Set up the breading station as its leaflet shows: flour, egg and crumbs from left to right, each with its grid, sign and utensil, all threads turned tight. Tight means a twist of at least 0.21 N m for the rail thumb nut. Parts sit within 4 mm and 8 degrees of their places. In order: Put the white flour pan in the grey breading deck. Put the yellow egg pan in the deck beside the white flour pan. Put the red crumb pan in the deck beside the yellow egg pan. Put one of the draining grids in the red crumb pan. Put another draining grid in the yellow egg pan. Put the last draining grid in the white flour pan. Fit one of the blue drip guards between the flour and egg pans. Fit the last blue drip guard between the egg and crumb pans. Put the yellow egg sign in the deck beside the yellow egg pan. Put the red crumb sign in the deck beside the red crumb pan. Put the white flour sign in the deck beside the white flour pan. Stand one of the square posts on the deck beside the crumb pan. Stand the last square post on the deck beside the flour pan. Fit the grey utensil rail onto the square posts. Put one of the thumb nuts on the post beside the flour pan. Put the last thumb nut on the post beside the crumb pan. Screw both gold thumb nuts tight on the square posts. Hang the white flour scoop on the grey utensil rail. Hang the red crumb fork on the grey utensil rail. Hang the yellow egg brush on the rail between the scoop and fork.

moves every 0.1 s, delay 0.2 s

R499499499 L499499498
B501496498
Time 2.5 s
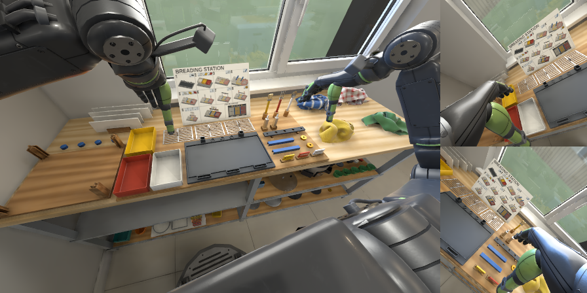C549 R580568354500600500467500594096t515488623i521606624m504606625r487607622l472604602e620570286 L468556330501600500534500406096t515512623i521394624m504394625r487393622l472396602e404521280

B504487493
R501499499 B508474486
B512463480
B515455475
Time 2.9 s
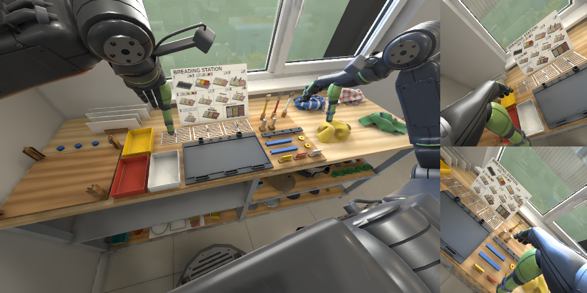C548 R580567355501600500467500594096t515488623i521606624m504606625r487607622l472604602e620570288 L468556330501600500534500406096t515512623i521394624m504394625r487393622l472396602e405521280

B515451473
B514452474
B513457477
B511466481
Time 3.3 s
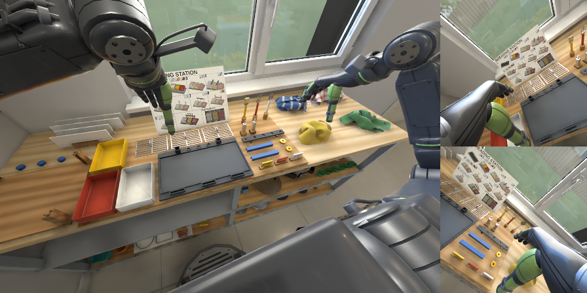C549 R580568354500600499467501594096t515488623i521606624m504606625r487607622l472604602e616570285 L468556330500600500534500406096t515512623i521394624m504394625r487393622l472396602e402521276

L495498496 B508477487
B504489494
hold
hold
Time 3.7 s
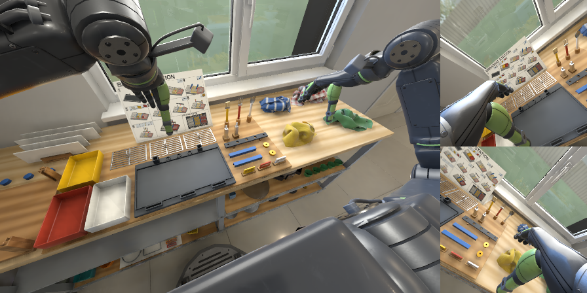C549 R579568354500600500467500594096t515488623i521606624m504606625r487607622l472604602e618570285 L467556329500600500534500406096t515512623i521394624m504394625r487393622l472396602e402521278

hold
hold
hold
hold
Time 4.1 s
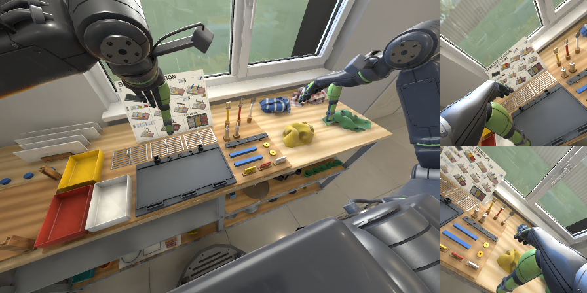C549 R580567354501600500467500594096t515488623i521606624m504606625r487607622l472604602e620570287 L468556330501600500534500406096t515512623i521394624m504394625r487393622l472396602e405521280

hold
hold
hold
hold
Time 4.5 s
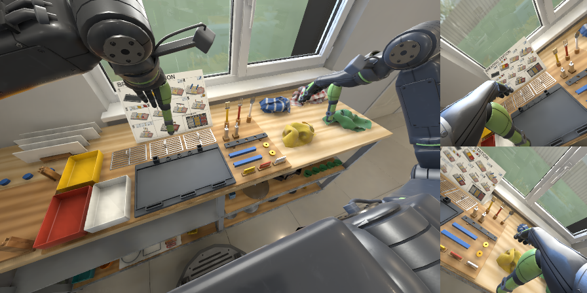C549 R580568354500600500467500594096t515488623i521606624m504606625r487607622l472604602e620570286 L468556330500600500534500406096t515512623i521394624m504394625r487393622l472396602e404521280

Li499500500m500504500
Li498500500m500524497r500516501l500505502
Li496500500m501550480r500543492l502529507
Li495500500m502553457r502561465l506557491
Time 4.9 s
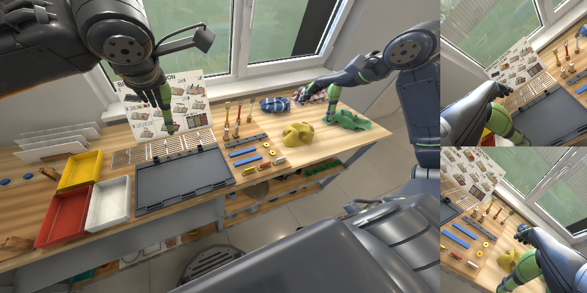C549 R580568354500600500467500594096t515488623i521606624m504606625r487607622l472604602e620570287 L468556330500600500534500406096t515512623i520394624m504397625r487394622l472396602e404521280

Lm502531458r503545448l507557463
Lm501511476l504530455
Ll500506469
Lm500501495l500498489
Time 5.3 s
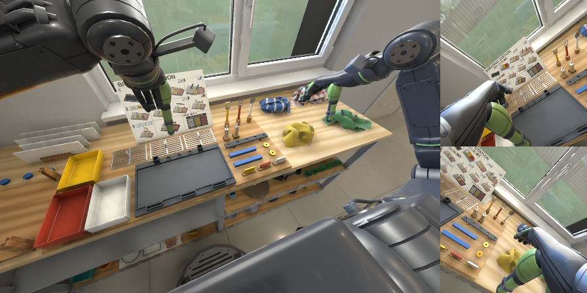C549 R580568354500600500467500594096t515488623i521606624m504606625r487607622l472604602e620570287 L468556330500600500534500406072t515512623i515396624m506455581r490460578l479461580e405521280

Lt500497501i500503501r500500496l501499496
L490497495500504500500t500488501i500512501
L477494490500509500500t500489501i500512501
L463495485500514500500t500488500i500510499
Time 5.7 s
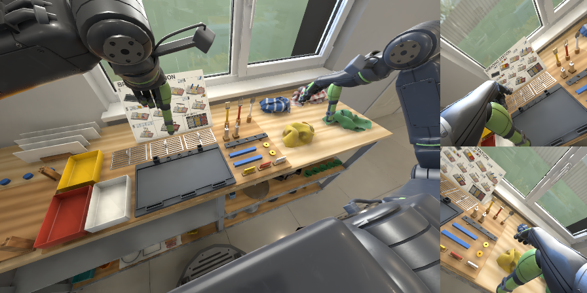C549 R580568354500600500467500594096t515488623i521606624m504606625r487607622l472604602e620570286 L468556330500600500533500406068t515510624i515399625m506456575r490460568l479461560e404521280

L453498482500518500500t500489500i500510500
L448499480500520500500t500488500i500511500
L447500479500521500500t500488500i500512500e457523449
L448508479500522500500t500489500i500511500
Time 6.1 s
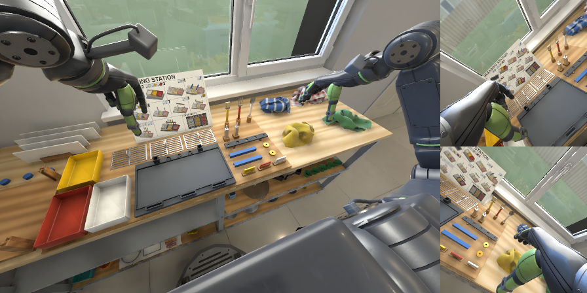C549 R579568354500600500467500594096t515488623i521606624m504606625r487607622l472604602e620570287 L451554324500600500511500401043t515494624i515415626m506456575r490460566l479461560e389527269

L451518481500522500500t500490500i500512500
L458531484500522500500t500491500i500505500
L465541487500522500500t500491500i500506500
L473548490500521500500t500495499i500509498m500500499r500500499l500500499
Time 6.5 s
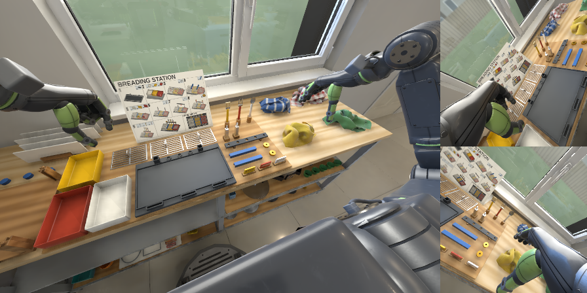C549 R580568355500600500467500594096t515488623i521606624m504606625r487607622l472604602e620570287 L429560317500600500478500402022t515480625i515430626m506456574r490460566l479461560e373539247

L480551492500521500500t500499500i500503500m500500499l500501500
L486554494500522500500t501493498i501507498l500500499
L489555496501522500500t502480494i503517494m500500497r500499498l500500498e499516486
L492555497501521500500t500499500i500501500m500500501r500499500l500500501
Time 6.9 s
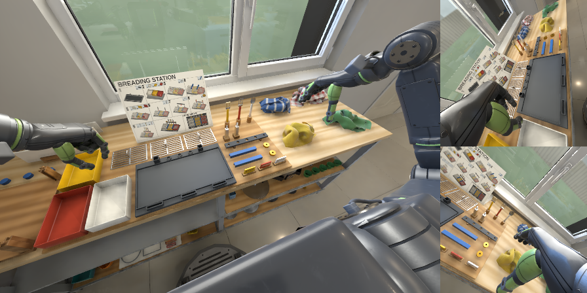C549 R580568355500600500467500594096t515488623i521606624m504606625r487607622l472604602e620570287 L418582313501600500448500414013t515474624i516436625m506456574r490460566l479461559e368552231

L494554498501521500500t500495499i500504499m500500499r500500499l500500499
L496551498500520500500t499510503i498488503m500500502r500500501l500500501
L498544499500517500500t499506502
L499536499501514500500
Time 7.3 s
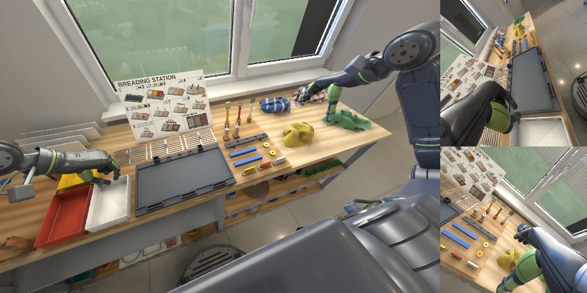C549 R580568355500600500467500594096t515488623i521606624m504606625r487607622l472604602e620570287 L415607312501600500424501435000t516465622i517444623m506456573r490460565l479461558e367560228

L499528499501511500500
L500516499500507500500
hold
hold
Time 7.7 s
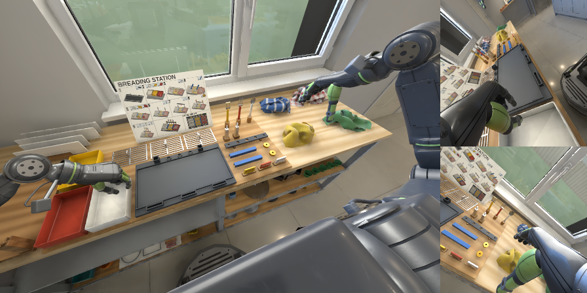C549 R580568355500600500467500594096t515488623i521606624m504606625r487607622l472604602e620570287 L415622312501600500413501451011t515471624i516435625m506456574r490460566l479461559e369566231

L500499498
hold
hold
L499498498
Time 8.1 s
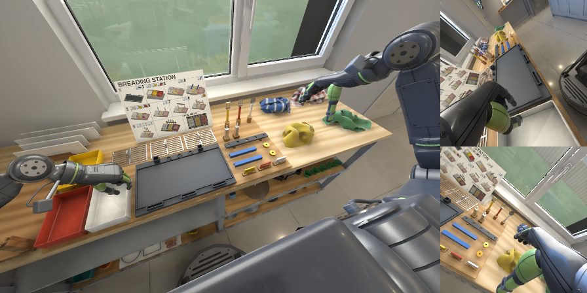C549 R580568355500600500467500594096t515488623i521606624m504606625r487607622l472604602e620570287 L415622312501600500412501452011t515472624i516435625m506456574r490460566l479461559e369567232

hold
hold
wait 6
L500507499
L500515499500500501500
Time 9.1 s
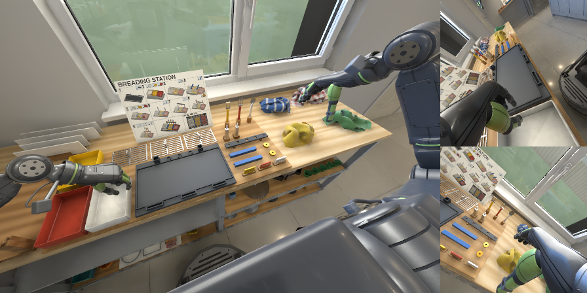C549 R580568355500600500467500594096t515488623i521606624m504606625r487607622l472604602e620570287 L414622311501600500412501452011t515472624i516435625m506456574r490460566l479461559e369567231

L499517500e501503503
L499513500
L500510499
L500508499
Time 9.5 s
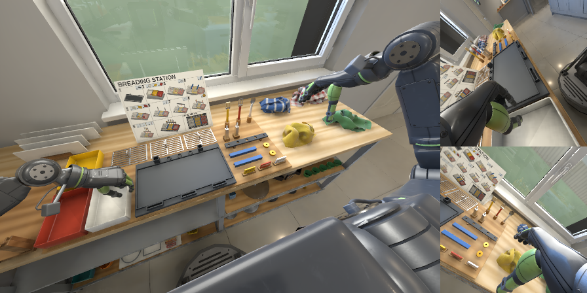C549 R580568355500600500467500594096t515488623i521606624m504606625r487607622l472604602e620570287 L414628311500600500412500452011t515472624i516435625m506456574r490460566l479461559e369568232

L499505499
L500502499
hold
L500500499
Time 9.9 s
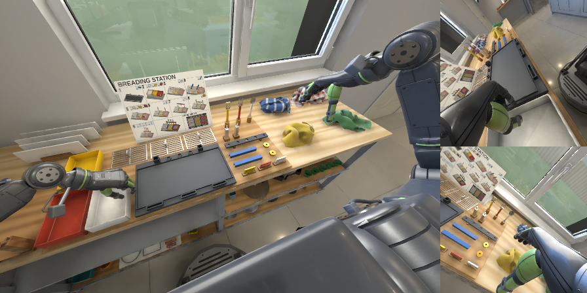C549 R580568355500600500467500594096t515488623i521606624m504606625r487607622l472604602e620570287 L414631311500600500412500452011t515472624i516435625m506456574r490460566l479461559e370569232

hold
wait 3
Lt500494500i500503501
hold
Lt500495500i500505500
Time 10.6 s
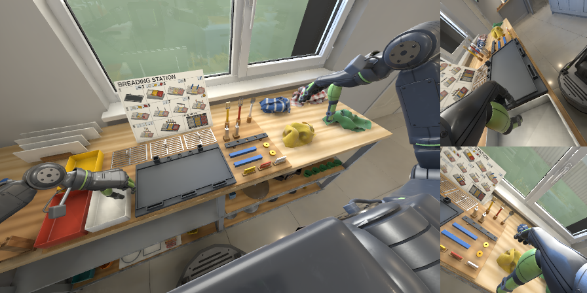C549 R580568355500600500467500594096t515488623i521606624m504606625r487607622l472604602e620570287 L414631311500600500412500452011t515472624i516435625m506456574r490460566l479461559e370569232

Lt500495500i500507500
Lt500496500
Lt500495500i501506500
Lt500495500i501507500
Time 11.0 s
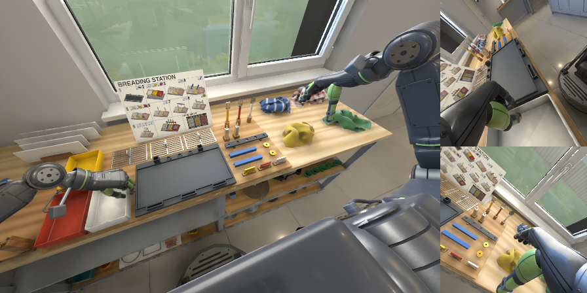C549 R580568355500600500467500594096t515488623i521606624m504606625r487607622l472604602e620570287 L414631312500600500412500452002t515465625i516440626m506456574r490460566l479461559e370569232

Lt500495500i501506499
L500494498t500493497i501509497
L500486498t502479490i504522489m500500497r500500498l500500498
L500477499t505467481i507533480r500500497l501500497
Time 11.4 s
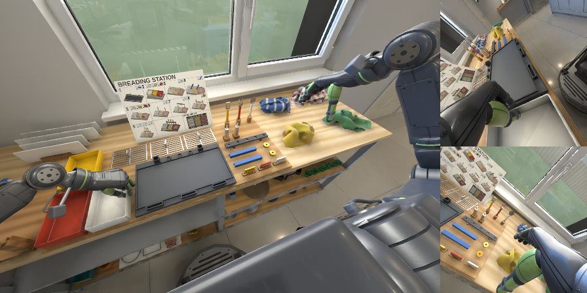C549 R580568355500600500467500594096t515488623i521606624m504606625r487607622l472604602e620570287 L414631312500600500412500452000t515460625i516445626m506456574r490460566l479461559e370569232

L499469499t506463479i508534478m500500497
L500466499i507533479m500500497r500500497l501499497
L500468498t506463479m500500497r500500497
L500476498m500500497l500500498
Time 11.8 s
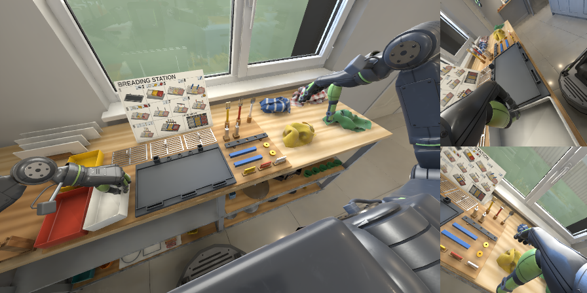C549 R580568355500600500467500594096t515488623i521606624m504606625r487607622l472604602e620570287 L414623311500600500412500452000t515460624i517449625m506456571r490460563l479461557e369567231

L500488499m500500497r500500497l500500498
hold
Li507532480m500500497r499499497l500499498
hold
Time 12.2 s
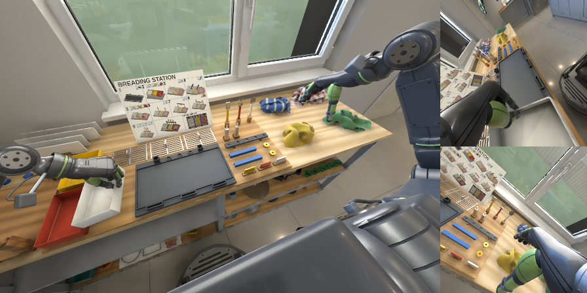C549 R580568355500600500467500594096t515488623i521606624m504606625r487607622l472604602e620570287 L414613311500600500412500452000t515460624i517449625m506456567r491460560l479460554e368564231

hold
L508496503500500502500t507463478m500499498r500499499l500499499
L517494509500499503500e502496516
L529494516499499505500
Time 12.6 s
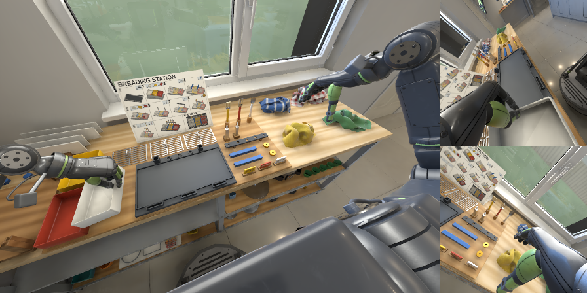C549 R580568355500600500467500594096t515488623i521606624m504606625r487607622l472604602e620570287 L415613311500600500412500452000t515460624i517449625m506456565r490459557l479459552e369564231

L538497521498499506500t507463479r500498499
L547500526498499507500
L549502528498499507500
L545508525499499507500
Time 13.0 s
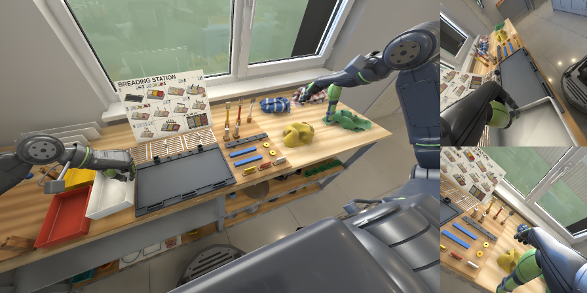C549 R580568355500600500467500594096t515488623i521606624m504606625r487607622l472604602e620570287 L426612318494600498413494451000t515460624i517449625m506455563r490458556l478458551e371563243

L536514519499499506500e523501539
L522515511500499504500
L509513504500499503500
L502511500
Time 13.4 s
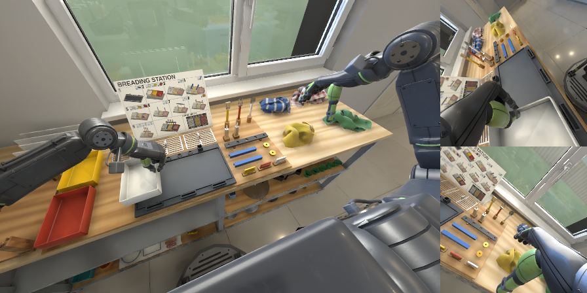C549 R580568354500600500467501594096t515488623i521606624m504606625r487607622l472604602e620570286 L445616328484599495415484450000t515460624i517449625m506455563r490457556l478458551e381565263

L501508500
L501504500
hold
L500499499500500501500
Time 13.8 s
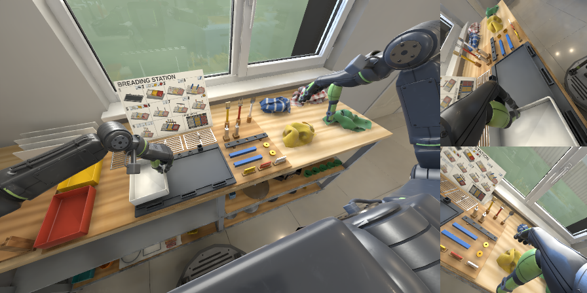C549 R580568354500600500467500594096t515488623i521606624m504606625r487607622l472604602e620570287 L448621330482598495416482449000t515460624i517449625m506455563r490457556l478458551e384566267

hold
hold
hold
hold
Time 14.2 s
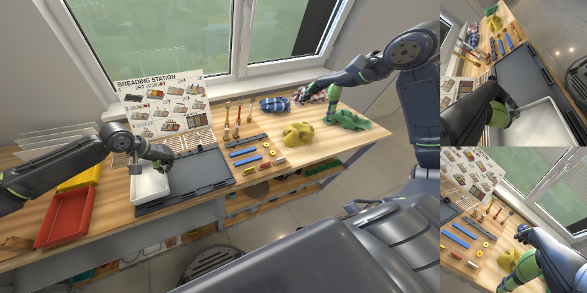C549 R580568354500600500467500594096t515488623i521606624m504606625r487607622l472604602e620570286 L448621330481598495416481449000t515460624i517449625m506455563r490457556l478458551e384567267

Lt508462478
hold
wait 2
L500500499
L501501499500500501500
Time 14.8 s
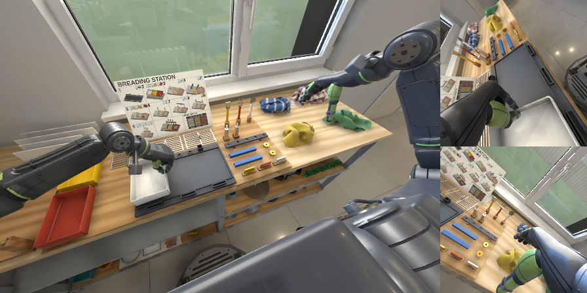C549 R580568354500600500467500594096t515488623i521606624m504606625r487607622l472604602e620570286 L448621330481598495416481449000t515460624i517449625m506455563r490457556l478458551e384567267

L502502499499501502500
L502503499499501503500
L502504500499500503500
L501503500499500503500
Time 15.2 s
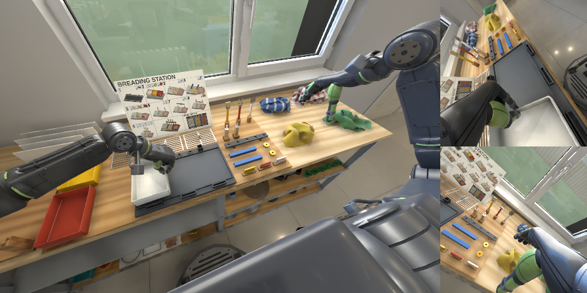C549 R580568354500600500467500594096t515488623i521606624m504606625r487607622l472604602e620570287 L449623330479598494416479450000t515460624i517449625m506455563r490457556l478458551e385567268

L501502499499500502500
L501502499
L500503499
L499504498
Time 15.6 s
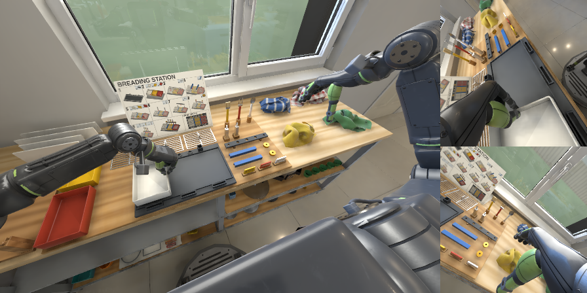C549 R580568354500600500467500594096t515488623i521606624m504606625r487607622l472604602e620570286 L449625330476597493417476450000t515460624i517449625m506455563r490457556l478458551e387567270

L499504498i507531481
L500504499
L500504499
L500504499
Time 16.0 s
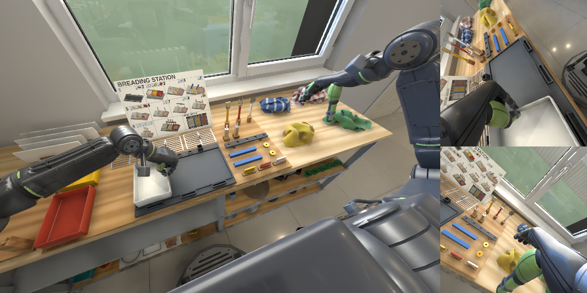C549 R580568354500600500467500594096t515488623i521606624m504606625r487607622l472604602e620570286 L449627330476597493417476450000t515460624i517449625m506455563r490457556l478458551e387568270

L499503499
L499499499
hold
hold
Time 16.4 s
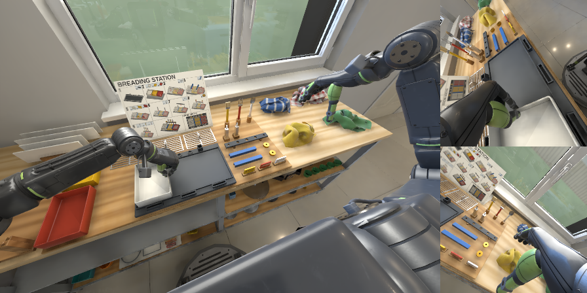C549 R580568354500600500467500594096t515488623i521606624m504606625r487607622l472604602e620570287 L449628330476597493417476450000t515460624i517449625m506455563r490457556l478458551e387569270

hold
hold
hold
L498498498501500498500
L497498498502500495500
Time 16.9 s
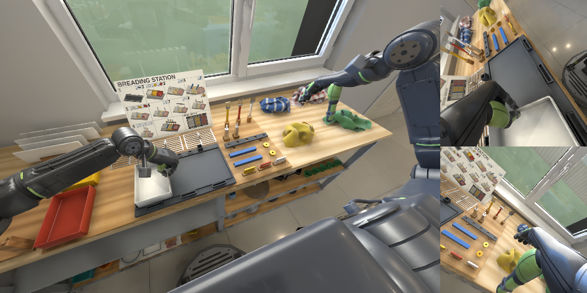C549 R580568354500600500467500594096t515488623i521606624m504606625r487607622l472604602e620570287 L449628330476597493417476450000t515460624i517449625m506455563r490457556l478458551e387569270

L496498498502500494500
L497498498502500495500
hold
hold
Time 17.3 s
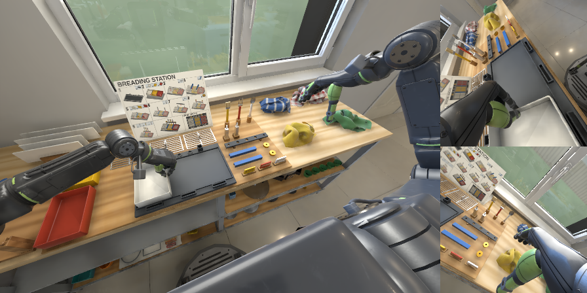C549 R580568354500600500467500594096t515488623i521606624m504606625r487607622l472604602e620570286 L448628330483598495415483450000t515460624i517449625m506455563r490457556l478458551e385570267

hold
Lt504479491i503517492
Lt499500500i500501500
Lt500502500i499498500
Lt500504500i499497500
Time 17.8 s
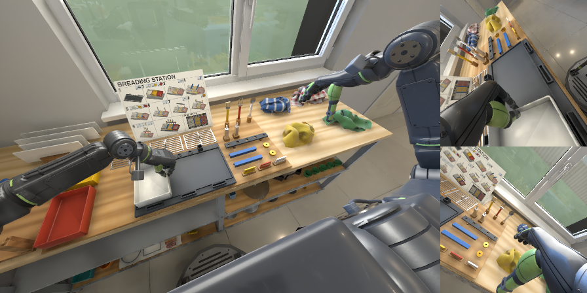C549 R580568354500600500467500594096t515488623i521606624m504606625r487607622l472604602e620570286 L448628330484599496415484450000t515460624i517448625m506455563r490457556l478458551e384571266

Lt500509500i498490500m500500502r500501502l500501501
Lt500510500i498487500m500503504r500504504l500501503
Lt500507500i499491500m500500505r500501505l500501503
Lt500502500i500497500m500500503r500501503l501501506
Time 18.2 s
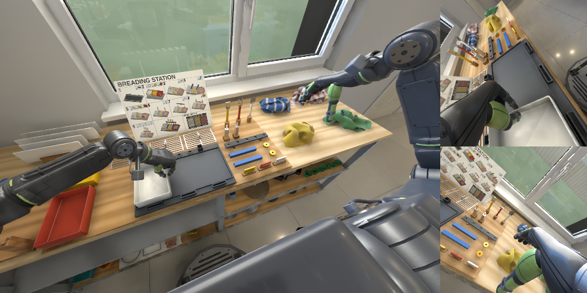C549 R580568354500600500467500594096t515488623i521606624m504606625r487607622l472604602e620570287 L448628330484599496415484450001t515465624i516443625m506455563r490457556l478459551e384571266

Lm500498505r500499504
Ll501501504
Lr500500503
Lm500500502
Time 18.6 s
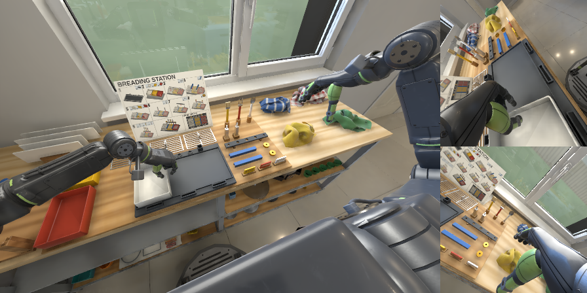C549 R580568354500600500467500594096t515488623i521606624m504606625r487607622l472604602e620570287 L448628330484599496415484450012t515472624i515434625m506456569r490459562l479460557e384570266

Lr500500502
Lr500501501
L499491498m500501501r500501501
L499478498
L491468500502500499500m500501501
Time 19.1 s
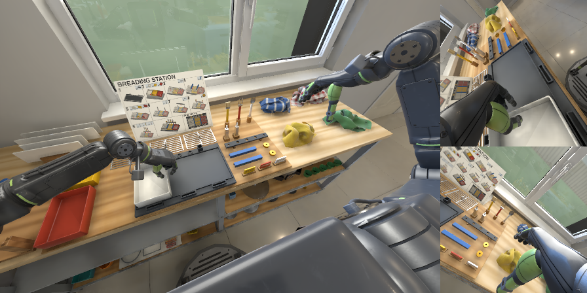C549 R580568354500600500467500594096t515488623i521606624m504606625r487607622l472604602e620570287 L448627330484599496415484450011t515472624i515435625m507455573r490460565l479461559e384570266

L476465502503501499500
L460470504504502499500
L449479507505502499500
L444488508505502498500e487494479
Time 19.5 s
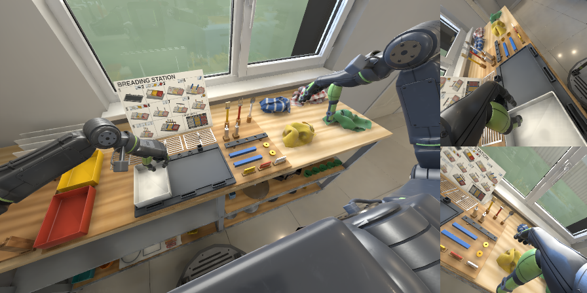C549 R580568354500600500467500594096t515488623i521606624m504606625r487607622l472604602e620570286 L441614331485599499414486450011t515472624i515435625m507457574r490460566l479461559e381566263

L443493508504502498500
L442496509505502499500
L442499508505502499500
L442501508505502499500
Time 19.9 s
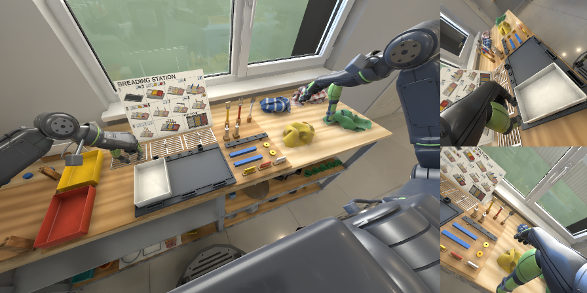C549 R580567354500600500467500594096t515488623i521606624m504606625r487607622l472604602e620570287 L417609336487599507413492452011t515472624i515435625m507457574r490460566l479461559e376563254

L442502509505502499500
L443504509505502499500e502500504
L445507508505502499500
L449512508505501499500
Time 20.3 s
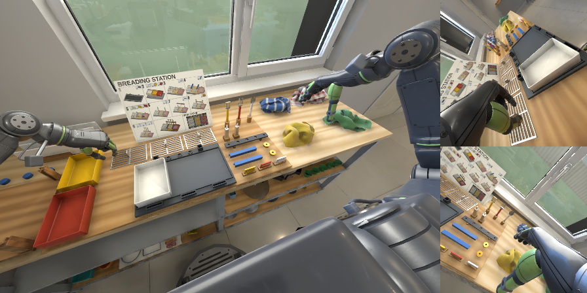C549 R580567354500600500467500594096t515488623i521606624m504606625r487607622l472604602e620570287 L392610341490598514411497454011t515472624i515435625m507457574r490460566l479461559e375565251

L457518507504501499500
L470522504504501500500
L483523501503501500500
L492517500
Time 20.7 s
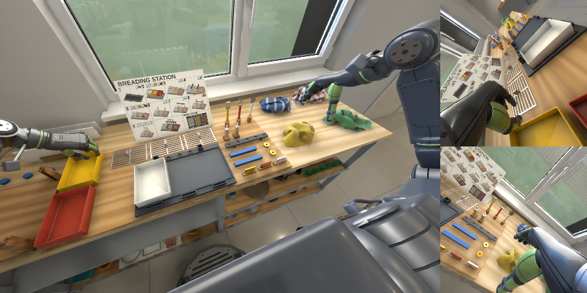C549 R580567354500600500467500594096t515488623i521606624m504606625r487607622l472604602e620570287 L372617345492598520410502456011t515472624i515435625m507457574r490460566l479461559e378566257

L497507500501500501500
L499501499
hold
hold
